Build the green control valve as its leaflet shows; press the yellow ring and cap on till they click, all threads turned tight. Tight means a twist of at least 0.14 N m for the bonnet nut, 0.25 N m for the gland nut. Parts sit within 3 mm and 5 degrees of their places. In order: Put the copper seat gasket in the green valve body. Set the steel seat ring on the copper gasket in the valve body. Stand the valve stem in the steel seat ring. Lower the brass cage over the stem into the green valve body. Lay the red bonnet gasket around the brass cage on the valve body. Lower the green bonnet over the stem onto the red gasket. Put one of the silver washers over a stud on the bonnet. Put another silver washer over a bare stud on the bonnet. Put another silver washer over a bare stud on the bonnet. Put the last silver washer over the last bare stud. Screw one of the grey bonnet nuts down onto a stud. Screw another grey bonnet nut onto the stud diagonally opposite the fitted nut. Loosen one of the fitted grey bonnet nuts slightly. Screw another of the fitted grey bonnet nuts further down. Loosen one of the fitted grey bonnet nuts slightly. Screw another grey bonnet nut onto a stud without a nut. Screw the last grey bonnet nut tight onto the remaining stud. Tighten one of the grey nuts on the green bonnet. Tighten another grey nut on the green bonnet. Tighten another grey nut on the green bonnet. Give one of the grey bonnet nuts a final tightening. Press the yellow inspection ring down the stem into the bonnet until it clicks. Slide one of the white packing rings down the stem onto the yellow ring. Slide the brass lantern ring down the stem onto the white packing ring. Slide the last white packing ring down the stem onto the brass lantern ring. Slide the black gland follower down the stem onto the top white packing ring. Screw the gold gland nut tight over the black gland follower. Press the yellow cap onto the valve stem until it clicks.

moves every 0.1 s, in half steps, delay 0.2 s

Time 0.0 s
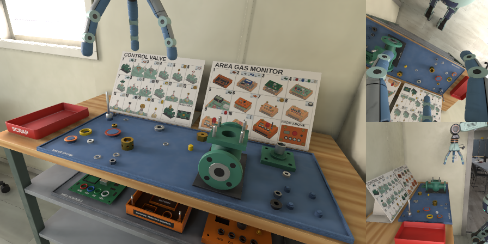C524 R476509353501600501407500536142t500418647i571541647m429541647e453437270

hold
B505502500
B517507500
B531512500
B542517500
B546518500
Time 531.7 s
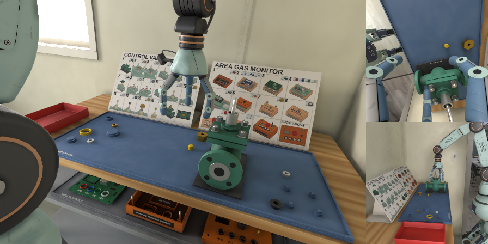C524 R503547379501600500590499543102t500438647i549528647m450529647e463441315

R413534541t500508500i490494496m510494496
R417536539501498502500t500508500i490494492m510494492
R416536537t500508500i489494487m511494488
R416536537501498502500t500511494i496498494m504498494
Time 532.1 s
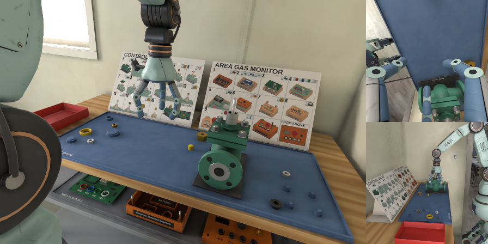C524 R484554388501600500590499544076t500448647i537521645m463521645e460442319

R415536540501496502500t500512491i497498494m504498494
R415536540t500512488m502499496
R415536540501498502500t500509495i496497498m504498498
R415536540501498502500t500511499i487492493m513493494
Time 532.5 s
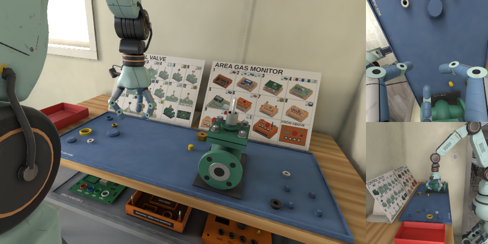C524 R465562396501600500589500546054t500462640i529517635m471517635e458445328

R415536540t500498501i500500499m500500499
R417536539501498502500t500498496
R415536540
R415536540502496499500
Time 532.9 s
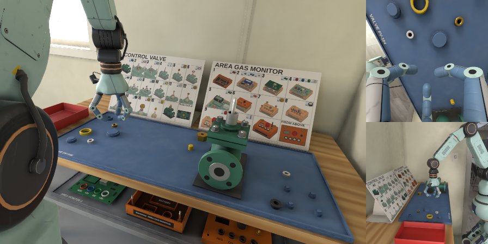C524 R447570405500600500588500547040t500469637i523513631m477514631e453450338

R415536540
R420534538501498502500
R428532534
R442526528501498502500
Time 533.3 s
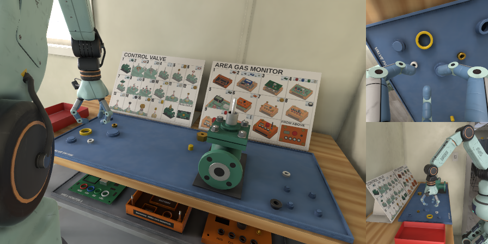C524 R428578414501600500587499549048t500468632i528516632m473516632e444458349

R456518520
R478508510
hold
hold
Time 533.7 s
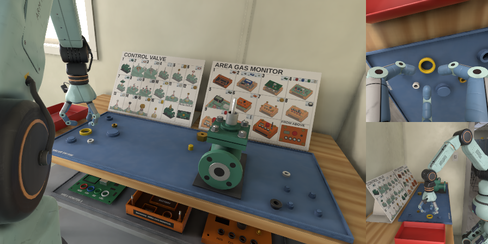C524 R416583419501600500587500550048t500468632i528516632m473516632e438465356

hold
R500518500
R501536502
R501536502
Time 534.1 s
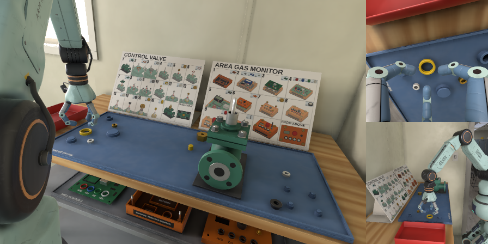C524 R416583419500600500587500550048t500468632i528516632m473516632e437465356

R500526500
R500514500
hold
R500500500
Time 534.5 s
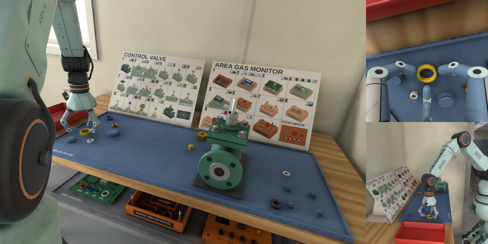C524 R416590420500600500587500550048t500468632i528516632m473516632e436469359

Rt500505500i496498500m504498500
hold
Ri496498500m504498500
Rt500506500i496498500m504498500
Ri496498500m504498500
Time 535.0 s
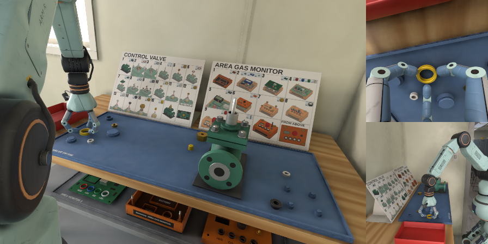C524 R416590420500600500587500550040t500472632i525514632m476514632e436469359

Rt500504500i496498500m504497500
Rt500499499i498499499m501499499
Rt500501498i496497497m504497497
Rt500504497i493496496m507496496
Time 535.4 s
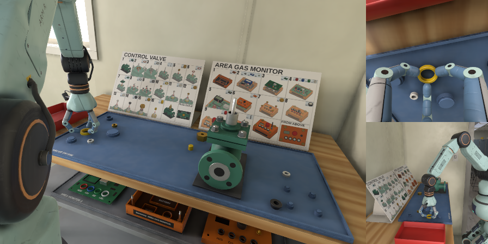C524 R416590420500600500587500550035t500475633i522513633m478513633e436469359

Ri493496496
hold
Rm508497496
hold
hold
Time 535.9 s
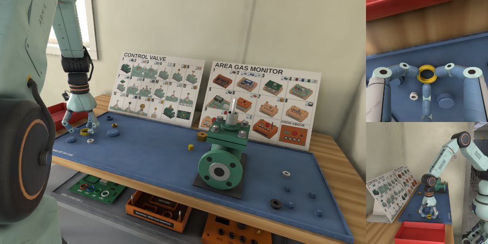C524 R416590420500600500587500550035t500475632i522513633m477512632e436469359

R500488500
R502476499
R511462495
R526454490500498500500
R553448481
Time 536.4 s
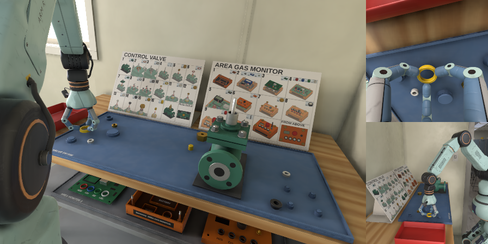C524 R416587419500600500587500550035t500475632i522513633m477512632e437467358

R575448471500498500500
R586452466500496500500
R590452466
R592452466499496498500
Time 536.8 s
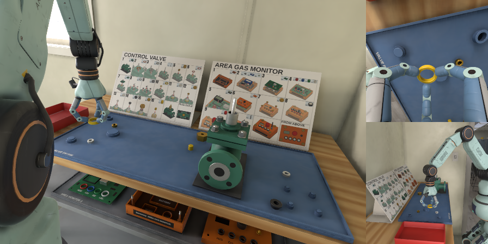C524 R429576414500600501586500551035t500475632i522513633m477512632e443459350

R592454466497496499500
R592456466497496499500
R593458467499496498500
R592456466
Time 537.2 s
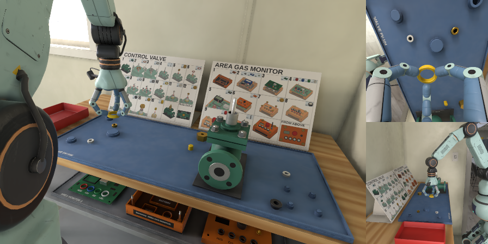C524 R449565407500600500584500554035t500475632i522513633m477512632e452451339

R594454465500496500500
R592456466
R592456466499496498500
R592456466
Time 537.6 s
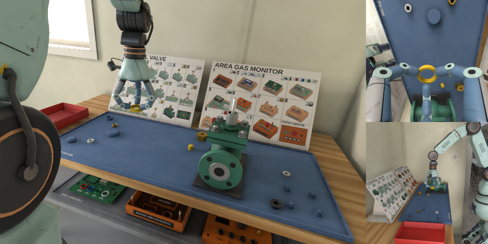C524 R470556399499600501583500556035t500475632i522513633m477512632e458446328

R592458466497496499500
R593458467
R595456467499496498500i494495496
R595456467
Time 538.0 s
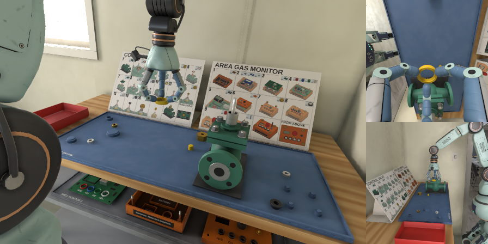C524 R490546391499600501581500559035t500475632i522513633m477512632e461443320

R593458467499498498500
R595460467499496498500
R596462466
R594470465499496498500
